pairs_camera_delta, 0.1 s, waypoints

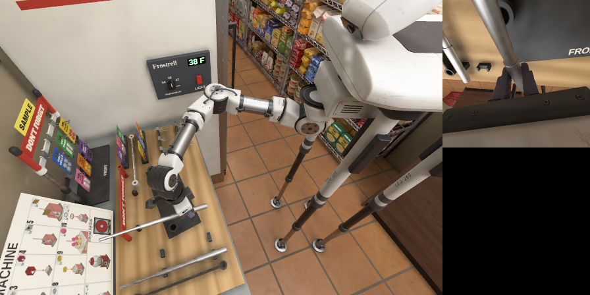R -114 230 736, 22 64 74, -50 -57 65, 19. Base. Camera 1683, -1 -63 -78

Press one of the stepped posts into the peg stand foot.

position x=-33 y=-48 z=+28 rotation rx=-11.6 ry=-13.1 rz=+1.5 grip=-19 | base forward=+0 left=+0 turn_left=+0.0
